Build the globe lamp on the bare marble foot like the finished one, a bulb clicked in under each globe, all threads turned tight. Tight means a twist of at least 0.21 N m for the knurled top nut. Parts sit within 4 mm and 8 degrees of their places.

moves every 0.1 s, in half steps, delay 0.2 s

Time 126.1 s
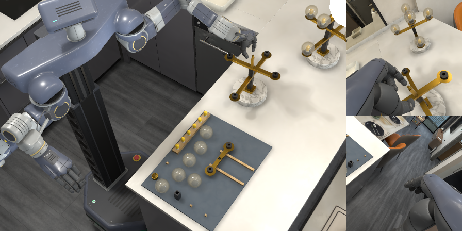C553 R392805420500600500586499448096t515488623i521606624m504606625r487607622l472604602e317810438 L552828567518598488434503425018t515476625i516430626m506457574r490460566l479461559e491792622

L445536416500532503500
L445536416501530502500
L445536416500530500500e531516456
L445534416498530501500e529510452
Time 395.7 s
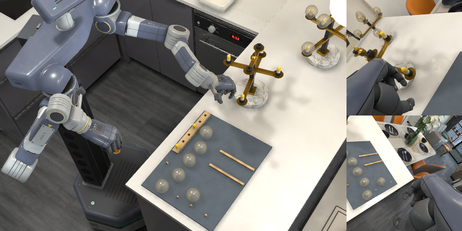C553 R426800444500600500599500484024t515520625i515574626m506544575r490540566l479540559e350805432 L525852528501600503410502457016t516475624i515431625m506456574r490460566l479461560e478821588

L434528470498536501500
L433530468498536501500e493522508
L436530469498536501500
L437530468498536501500
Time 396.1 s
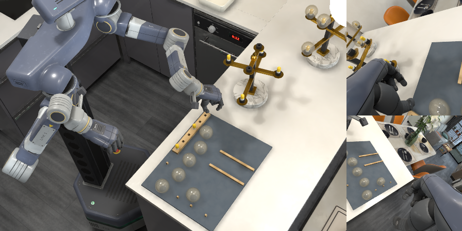C553 R426800444500600500599500484024t515520625i515574626m506544575r490540566l479540559e350805432 L511859520501600502401501483016t516475624i515431625m506456574r490460566l479461560e476828591

L436530469498536501500
L436530469498536501500
L436530469498536501500
L436530469500536503500e494512495
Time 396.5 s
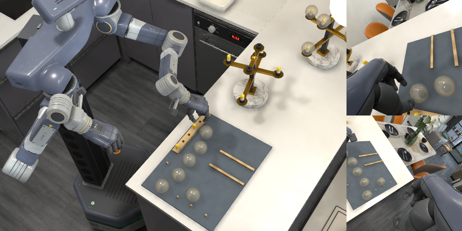C553 R426800444500600500599500484024t515520625i515574626m506544575r490540566l479540559e350805432 L497866513501600501401501511016t516475624i515431625m506456574r490460566l479461560e474833592

L436528469501536502500e495508494
L438528469498534501500e492510493
L442528471498532501500
L458532482498522501500
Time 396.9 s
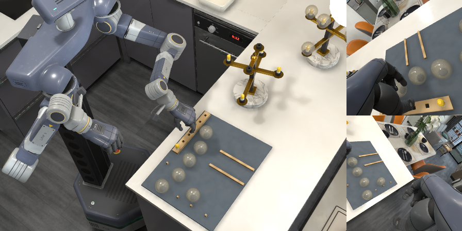C553 R426800444500600500599500484024t515520625i515574626m506544575r490540566l479540559e350805432 L481874504500600501409500540016t516475624i515431625m506456574r490460566l479461560e472837591

L477534493498512501500
L492522499
hold
hold
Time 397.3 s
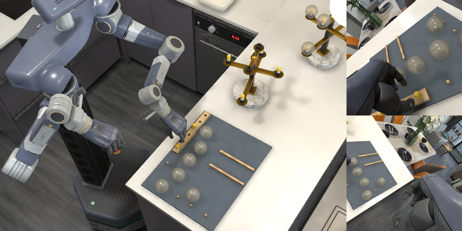C553 R426800443500600500599500484024t515520625i515574626m506544575r490540566l479540559e350805432 L474880501500600501415499553016t516475624i515431625m506456574r490460566l479461560e471839591

hold
hold
L500516503499500498500
L502534503
L501542504
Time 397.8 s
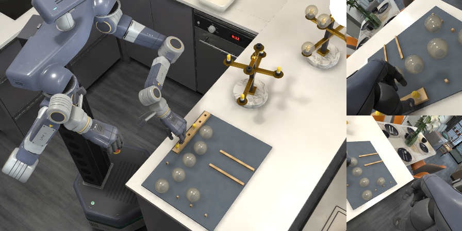C553 R426800444500600500599500484024t515520625i515574626m506544575r490540566l479540559e350805432 L473881500499600500415499553016t516475624i515431625m506456574r490460566l479461560e470840591

L500538503e494510502
L500532503
L498522501
hold
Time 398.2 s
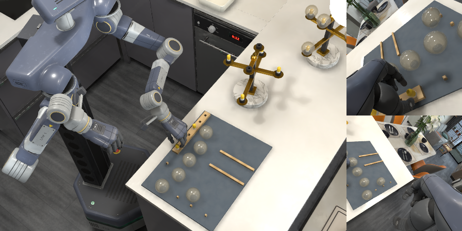C553 R426800444500600500599500484024t515520625i515574626m506544575r490540566l479540559e350805432 L474889501500600500415500553016t516475624i515431625m506456574r490460566l479461560e468843592

L497502502
hold
Lt499495500i500504500
L500498503
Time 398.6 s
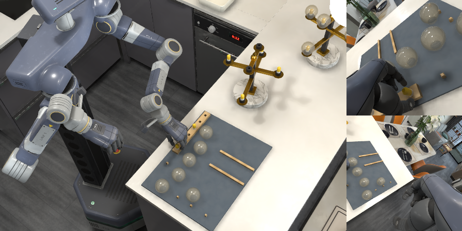C553 R426800444500600500599500484024t515520625i515574626m506544575r490540566l479540559e350805432 L474892501500600500415500553016t516475624i515431625m506456574r490460566l479461560e468844593

Lt500495500i500504500
Lt500495500i500504500
Lt500495500i500504500
Lt500495500i500504500
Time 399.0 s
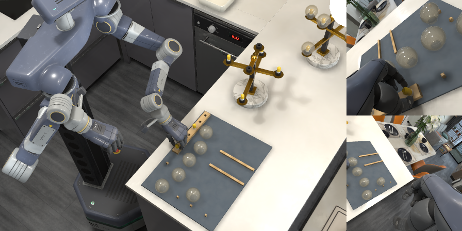C553 R426800444500600500599500484024t515520625i515574626m506544575r490540566l479540559e350805432 L474892501500600500415500553008t515469625i515436625m506456574r490460566l479461560e468844593

Lt500499500i500504500
Lt500496499i500503499
Lt501490497i501508497m500500498r500499498l500499498
Lt501485495i502513496m500500497r500500497l501500497
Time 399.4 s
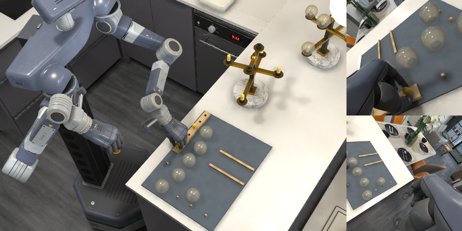C553 R426800444500600500599500484024t515520625i515574626m506544575r490540566l479540559e350805432 L474892501500600500415500553004t515467625i515439626m506456574r490460566l479461560e468844593

Li502513496m500500497r500500497l501500497
Lt501485495m500500497r500500497l501500497
Lt502486495i502514495m500500497r500500497
Lm500500497r500500497l500500498
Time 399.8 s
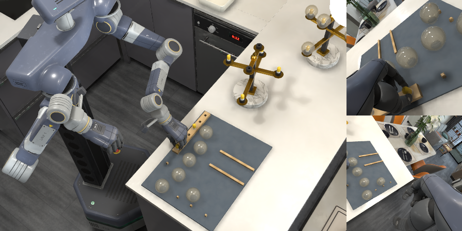C553 R426800444500600500599500484024t515520625i515574626m506544575r490540566l479540559e350805432 L474892501500600500415500553002t515465624i515439625m507456571r490460562l479461556e468844593

Lm500500497r500500497l500500498
hold
Lm500500497r500499498l500499498
L498482501
L498450501m500500497r499499498
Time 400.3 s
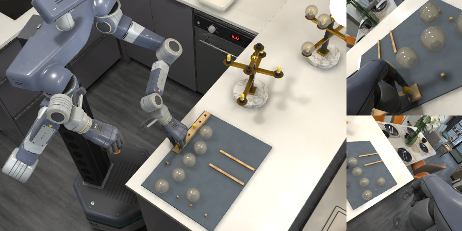C553 R426800444500600500599500484024t515520625i515574626m506544575r490540566l479540559e350805432 L474892501500600500415500553002t515465624i515439625m507456567r491460559l479461553e468844593

L506426511e520468497
L520416523499498498500m500499498r500499499l500499499
L539420541500496500500
L555432559500496500500
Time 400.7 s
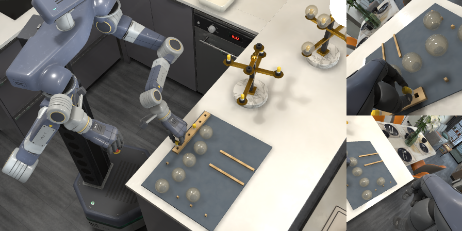C553 R426800443500600500599500484024t515520625i515574626m506544575r490540566l479540559e350805432 L474883501500600500415500553002t515465624i515439625m507456564r490459557l479460552e470841592

L567440567500496500500r499499499e517472558
L569442570502494499500e514470557
L568442569500494500500e510472555
L567444567500494500500
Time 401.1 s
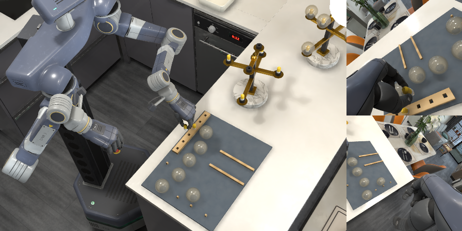C553 R426800444500600500599500484024t515520625i515574626m506544575r490540566l479540559e350805432 L486868512500600500414501551003t515465624i515439625m507455563r490458556l478459551e474835602

L568444569500494500500
L569444570500494500500
L569444570500494500500e503468543
L569444570502494499500e503464540
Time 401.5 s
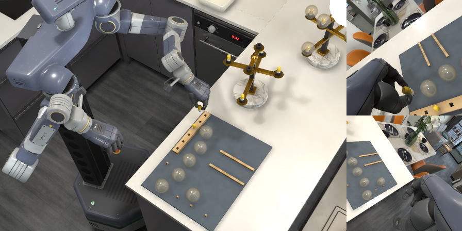C553 R426800444500600500599500484024t515520625i515574626m506544575r490540566l479540559e350805432 L501855526500600500411501546003t515465624i515439625m507455563r490458556l478459551e476829614

L568442569500494500500e501468534
L568442569500494500500e500470530
L568444569500494500500e501468527
L568444569500494500500e501466522
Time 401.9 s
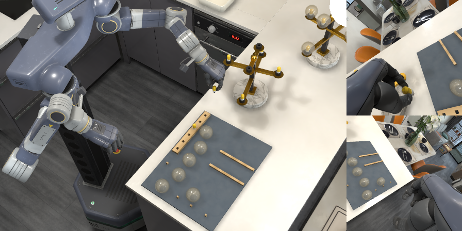C553 R426800444500600500599500484024t515520625i515574626m506544575r490540566l479540559e350805432 L517843541500600500410500543003t515465624i515439625m507455563r490458556l478459551e476823623

L568444569500494500500e502464516
L568444569500494497500e503462513
L568444569500494497500e503460510
L568442569
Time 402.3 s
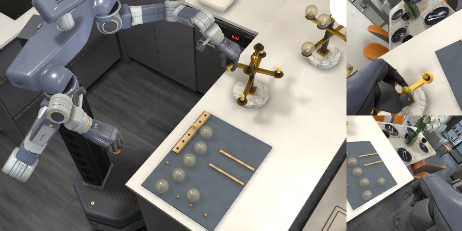C553 R426800444500600500599500484024t515520625i515574626m506544575r490540566l479540559e350805432 L535829557500600500407500538003t515465624i515439625m507455563r490458556l478459551e476813629

L568446569500494500500
L569452570500494500500
L570472572500494500500
L570502572500494497500
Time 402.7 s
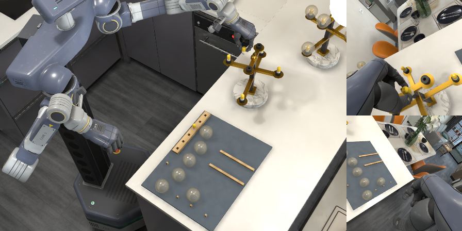C553 R426800444500600500599500484024t515520625i515574626m506544575r490540566l479540559e350805432 L550818572500600500406500534003t515465624i515439625m507455563r490458556l478459551e478804628

L564520564500494497500
L550522552
L531514534500496500500
L511506514
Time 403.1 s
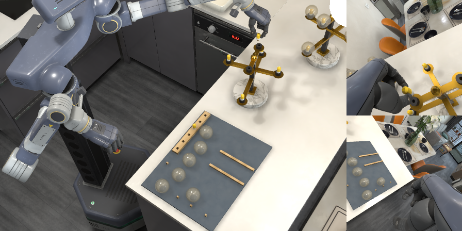C553 R426800444500600500599500484024t515520625i515574626m506544575r490540566l479540559e349805432 L564818584500600500405500531003t515465624i515439625m507455563r490458556l478459551e478802627

hold
L496500501500500497500t503486496r500499500
hold
hold
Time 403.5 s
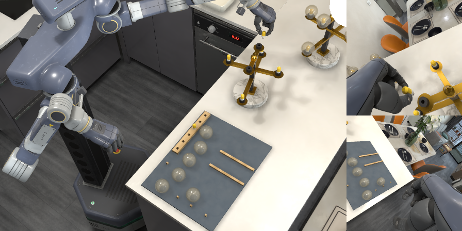C553 R426800444500600500599500484024t515520625i515574626m506544575r490540566l479540559e349805432 L568820588500600500404500529003t515465624i515439625m507455563r490458556l478459551e479801625

L492512503e497504510
L485526507497500500500
L480534507
L483532508
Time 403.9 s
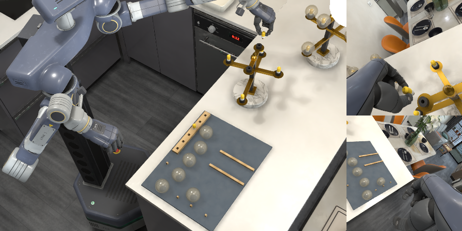C553 R426800444500600500599500484024t515520625i515574626m506544575r490540566l479540559e350805432 L568821589501600500404501529003t516465624i516440625m507455563r490457556l478459551e478802627

L489528506
L494522502
L496516501
L497512502
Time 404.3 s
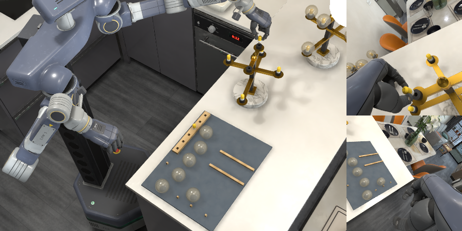C553 R426800444500600500599500484024t515520625i515574626m506544575r490540566l479540559e350805432 L565828590501600499404501529003t516465624i516440625m507455563r490457556l478459551e476808631

L497508502
L497508502
hold
hold
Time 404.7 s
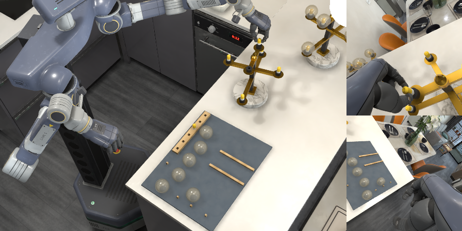C553 R426800444500600500599500484024t515520625i515574626m506544575r490540566l479540559e350805432 L565831590501600499404501529003t516465624i516440625m507455563r490457556l478459551e476810632

hold
hold
hold
L497504500499500498500
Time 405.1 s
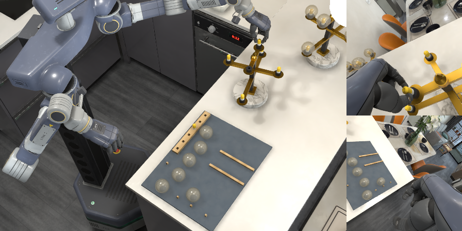C553 R426800444500600500599500484024t515520625i515574626m506544575r490540566l479540559e350805432 L565832590501600499404501529003t516465624i515440625m507455563r490457556l478459551e476811632

L497506500t501490497i502510497
L496504501t500496499i500504499
Lt500501500i500499500
Lt500502500i500498500
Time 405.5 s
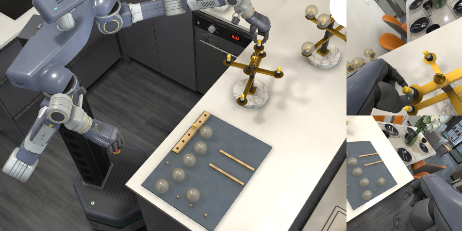C553 R426800444500600500599500484024t515520625i515574626m506544575r490540566l479540559e350805432 L565833590502600498404502529003t516465625i516439625m507455563r490457556l478459551e475812632

Lt500503500i500497500
Lt501504500i500497500
Lt500508500i500494500m500501505r500501502l500501501
Li500497500m500501506r500502506l500502505
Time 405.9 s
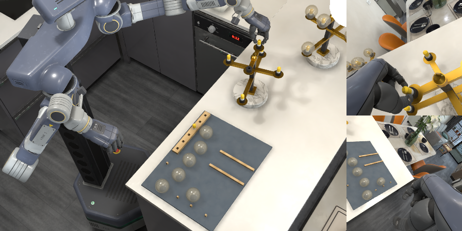C553 R426800444500600500599500484024t515520625i515574626m506544575r490540566l479540559e350805432 L565833590502600498404502529007t516467625i515436626m507455563r490457556l478459551e475812632

Lt499504500m499500506r500501504l500501504
Lm499500506
Lm500500502r500500502l501500502
Lm500500502
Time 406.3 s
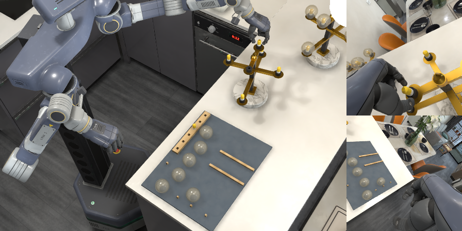C553 R426800444500600500599500484024t515520625i515574626m506544575r490540566l479540559e350805432 L565833590502600498404502529016t515474625i515432626m507456568r490459561l478460555e475812632

L498496501m500500502r500500502
L498482501m500501503r500500502l500500502
L496468501m500500502r500500502
L488466504m500500501r500500502l500500502
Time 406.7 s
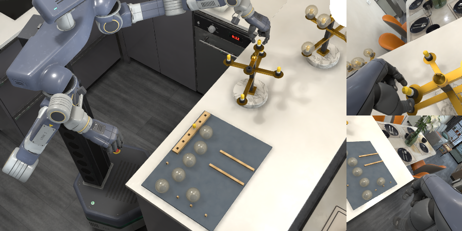C553 R426800444500600500599500484024t515520625i515574626m506544575r490540566l479540559e350805432 L565831590502600498404502529016t515475625i515432626m506456573r490459563l478460557e476811632

L480474507
L476488508r500501501
L476500505
L485504507498500501500
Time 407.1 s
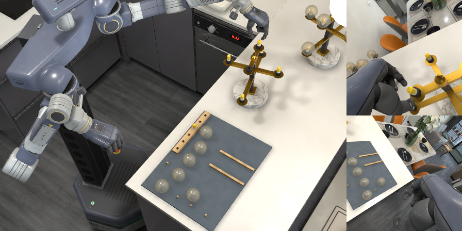C553 R426800444500600500599500484024t515520625i515574626m506544575r490540566l479540559e350805432 L562826590502600498404502529016t515475625i515432626m506456574r490459565l478461559e475809633

hold
hold
hold
L497500500
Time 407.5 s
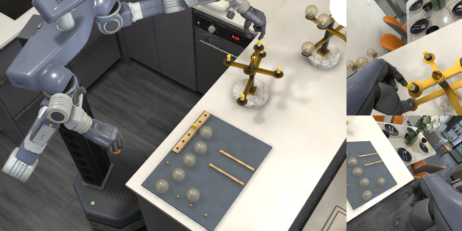C553 R426800444500600500599500484024t515520625i515574626m506544575r490540566l479540559e350805432 L560827591501600498404502529016t515475625i515432626m506456574r490460566l478460559e474811635

L497504500
L497510502
L497514502
L497520502
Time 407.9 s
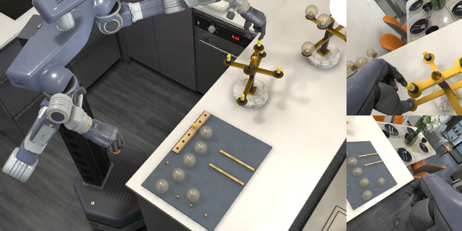C553 R426800444500600500599500484024t515520625i515574626m506544575r490540566l479540559e350805432 L560827591502600498404502529015t515475625i515432625m506456574r490460566l478460559e474811635

L498524504
L499530506i499499500
L499536506
L499540506
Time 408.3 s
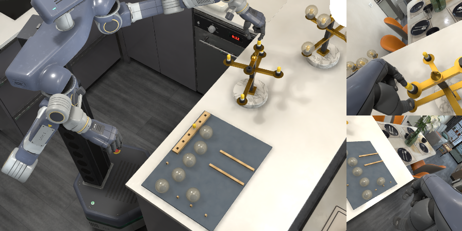C553 R425800444500600500599500484024t515520625i515574626m506544575r490540566l479540559e350805432 L560828590504600497405505530015t515475625i515433625m506456574r490460566l478460559e474813635

L500542507
L499544508i500498502
L499544508i500497502
hold
